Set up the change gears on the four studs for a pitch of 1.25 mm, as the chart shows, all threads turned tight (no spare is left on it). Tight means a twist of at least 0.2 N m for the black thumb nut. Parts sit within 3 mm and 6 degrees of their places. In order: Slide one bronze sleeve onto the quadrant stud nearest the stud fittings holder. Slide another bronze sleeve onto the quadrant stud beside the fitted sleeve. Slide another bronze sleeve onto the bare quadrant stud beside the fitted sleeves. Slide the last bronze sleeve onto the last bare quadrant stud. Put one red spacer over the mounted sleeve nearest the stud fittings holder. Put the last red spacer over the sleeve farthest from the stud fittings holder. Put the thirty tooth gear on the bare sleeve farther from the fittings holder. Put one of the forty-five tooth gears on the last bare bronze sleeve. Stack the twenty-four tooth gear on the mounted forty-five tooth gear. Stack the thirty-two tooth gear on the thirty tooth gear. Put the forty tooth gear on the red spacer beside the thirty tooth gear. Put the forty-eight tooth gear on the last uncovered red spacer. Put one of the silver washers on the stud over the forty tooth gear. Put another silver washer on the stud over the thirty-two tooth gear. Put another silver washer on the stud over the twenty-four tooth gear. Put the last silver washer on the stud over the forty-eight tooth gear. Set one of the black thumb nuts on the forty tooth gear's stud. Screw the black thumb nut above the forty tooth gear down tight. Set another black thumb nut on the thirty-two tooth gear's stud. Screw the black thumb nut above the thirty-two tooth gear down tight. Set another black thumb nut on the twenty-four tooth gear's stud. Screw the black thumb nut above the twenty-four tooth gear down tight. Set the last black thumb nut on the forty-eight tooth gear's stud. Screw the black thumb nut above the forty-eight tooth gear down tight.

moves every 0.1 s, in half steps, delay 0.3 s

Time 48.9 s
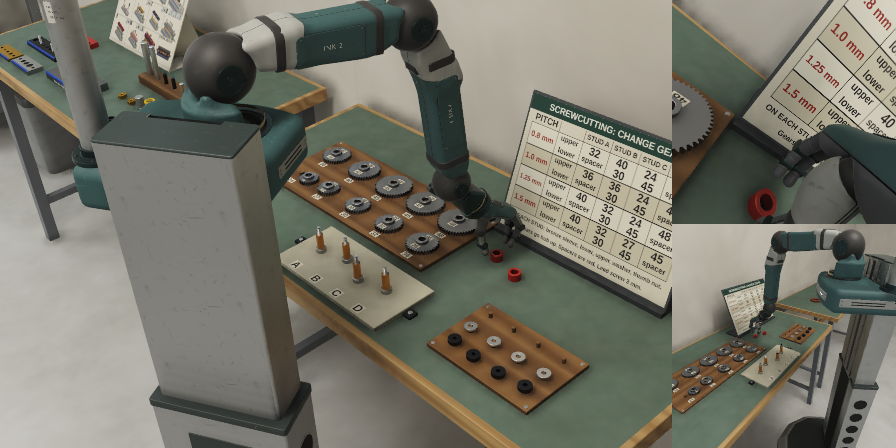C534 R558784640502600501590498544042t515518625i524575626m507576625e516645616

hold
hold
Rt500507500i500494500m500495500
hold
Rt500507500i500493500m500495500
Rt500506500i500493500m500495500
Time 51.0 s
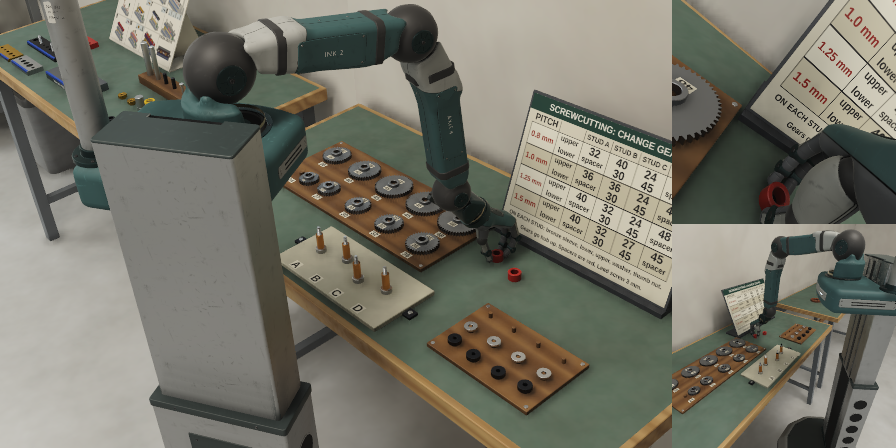C534 R558789640502600501590498544020t514529625i525562626m506564625e516651615

R496472498
R470464488t504520494i497488497
R439464474i497488496m499492497
R422468468t504520494i497487496
R415472464500498500500t504521493i497486495m499491496
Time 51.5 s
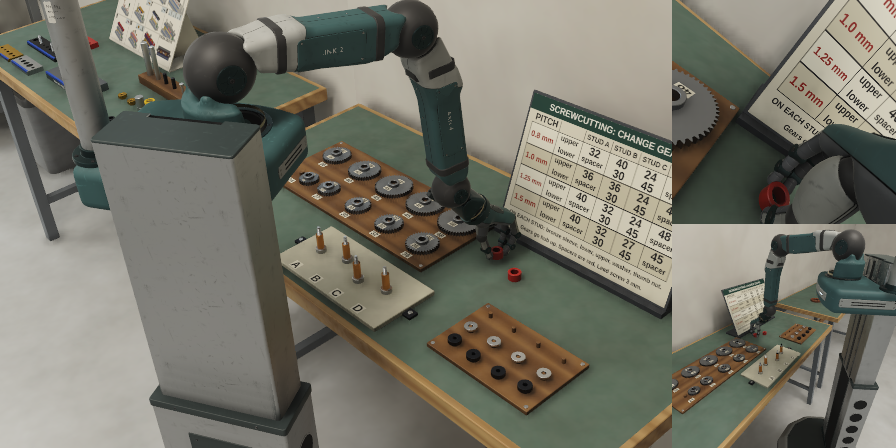C534 R557786640502600501590498544019t514529625i525563626m507564625e516647616

R411474463
R411476463500498500500
R409476464
R409476464499496502500
R410476464
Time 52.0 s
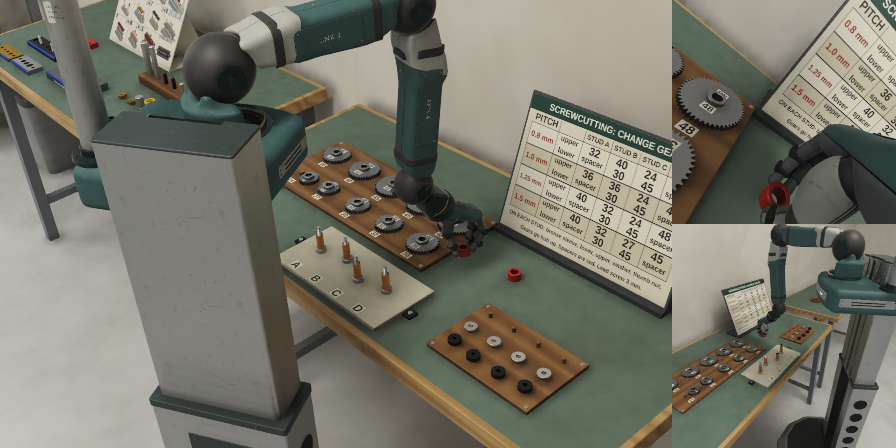C534 R537777632502600501589497545019t514529625i525562626m506564625e516637616

R411476463500496500500
R415478464500496500500
R420482467499496502500
R439494474
R461504485500498500500
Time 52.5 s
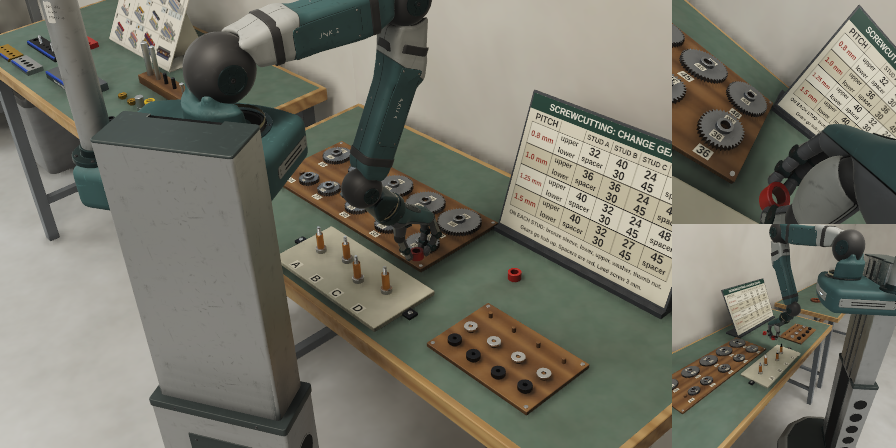C534 R512770622502600501588497548019t514529625i524562626m506563625e514635619

R481506493
hold
R500500500
hold
R500502500
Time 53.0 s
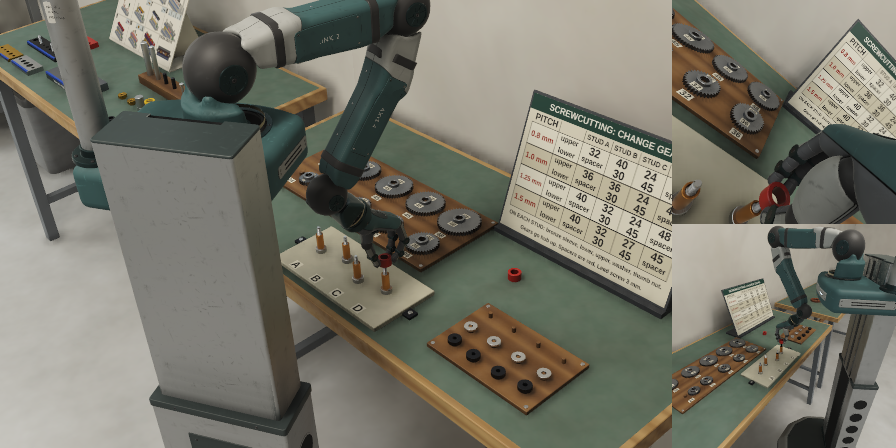C534 R498768616502600501587498550019t514529625i524562626m506563625e514641621

R499516502
R500530504500498500500m500493497
R499530502
R500526500
R500530500
R500536500
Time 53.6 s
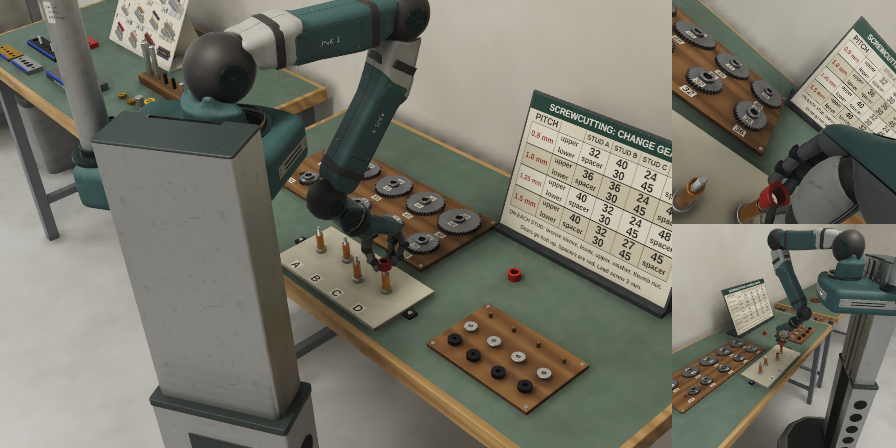C534 R498772616502600501586498550019t514529625i524562626m506563625e513644621

R500538500
R500534500
R500520500
hold
hold
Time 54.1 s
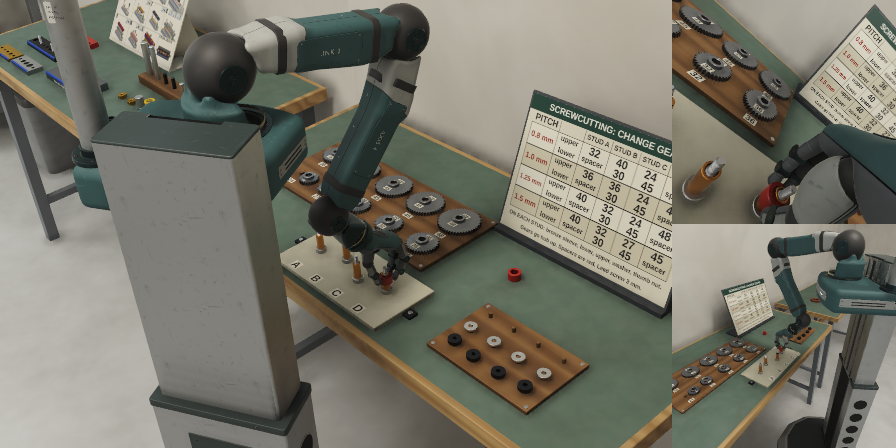C534 R498781616502600501586498551019t514529624i524562626m506564625e513653621

Rt503516495i498490497m500494498
Rt501506499i499497499m500498499
Rt500499500i500501500m500501500
Rt500497500i500503500m500503500
Rt500495500i500505500m500505500
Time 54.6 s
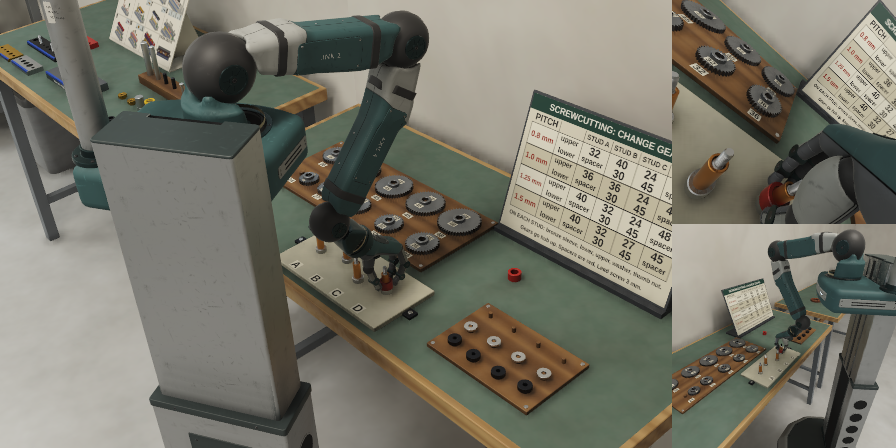C534 R498783616502600501586498551019t514529624i524562626m506564625e513655621

Rt501493500i500510499m500509500
Rt502496499i499507499m500505500
hold
R500498500t501501500i499500500
R500482500i500499500
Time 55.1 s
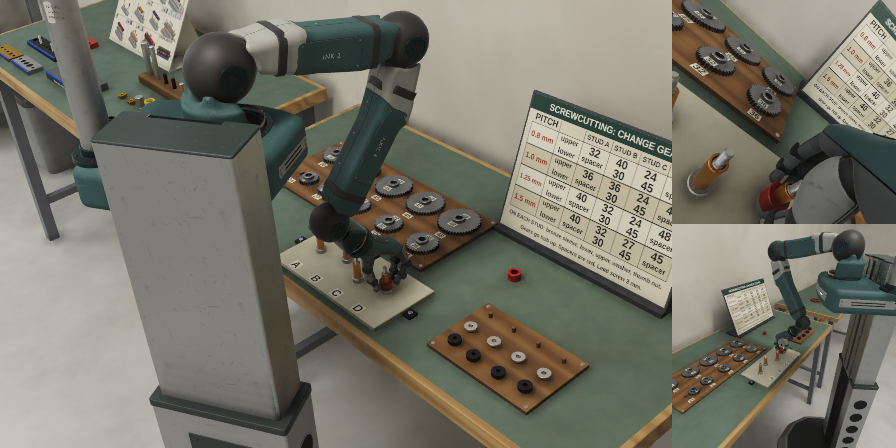C534 R498783616502600501586498551031t513523625i524568626m506570625e513655621

R500462500
R500440500
R503424499
R515418501500504500500
R532426503500506500500t500496500i500504500m500503500
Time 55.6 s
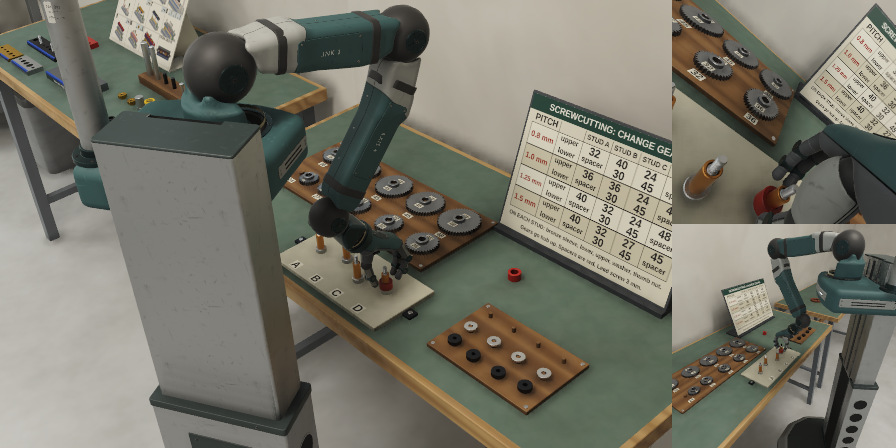C534 R498779616502600501586498551035t515522624i524572625m506572625e513651621

R562458506500510500500
R587492510500512500500
R598508511500512500500
R599512511500510500500
R599514511500510500500
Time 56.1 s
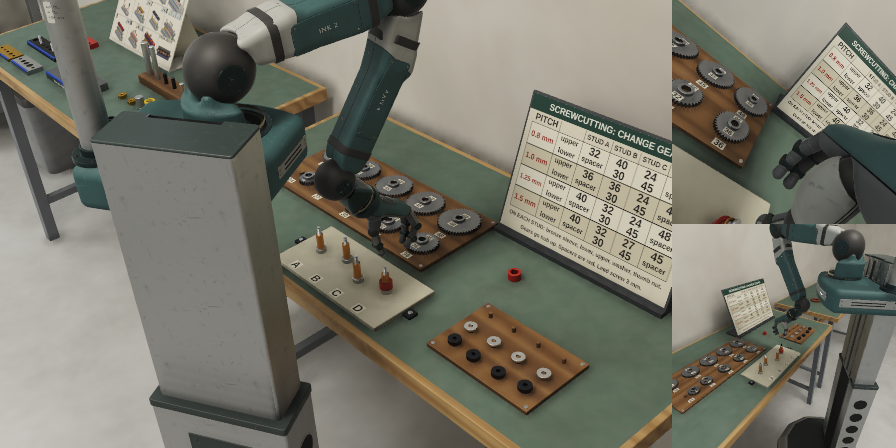C534 R505761617502600501588498547040t515520624i524574625m506574625e514629617

R598516509500508500500
R597518508500508500500
R596524510500508500500
R591534510500506500500
R588542508501504498500
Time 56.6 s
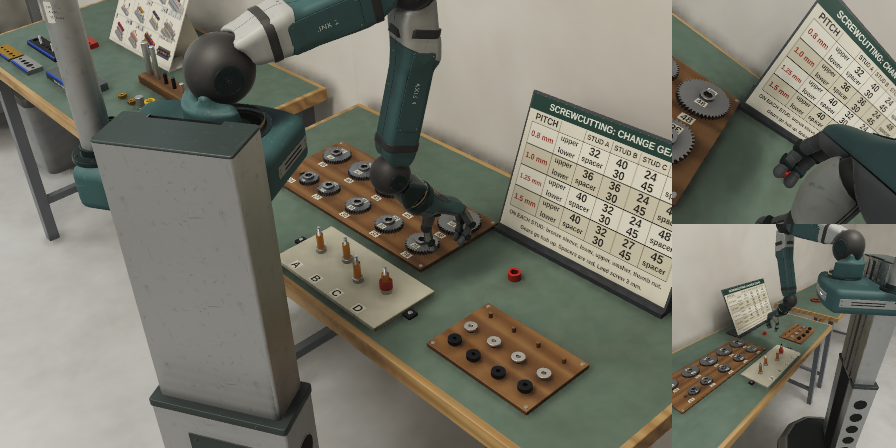C534 R532765620502600501593498538042t515518624i524575625m506575625e517625610

R581550509501504498500
R569554505500504500500
R550544503
R530532502
R514516503501500498500
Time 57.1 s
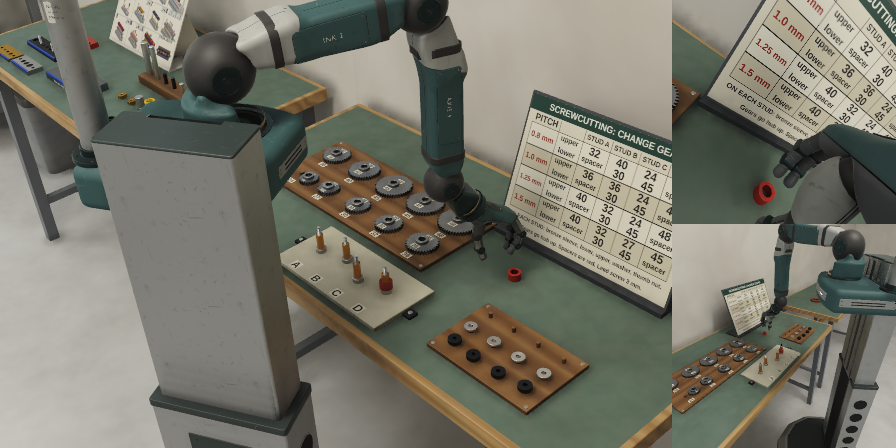C534 R557775622501600501595498532042t515518624i524575625m506575625e520635606

hold
hold
hold
R499514497
R499528497
